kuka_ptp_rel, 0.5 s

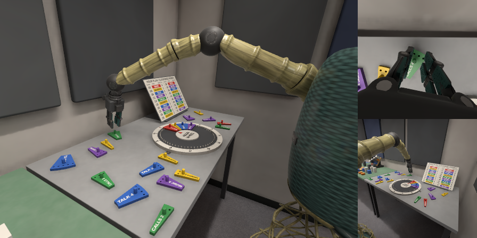R joints 116 -7 13 55 -21 -50 45, 1025 -49 60, 23 -9 -97, -36 -93 0, 28. Torso joints 560. Camera 353 645 417, 36 -87 -33, -92 -40 5

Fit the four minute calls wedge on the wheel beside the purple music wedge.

PTP_REL {A1 -0.19, A2 -0.10, A3 -0.03, A4 -0.25, A5 0.02, A6 -0.08, A7 0.02}
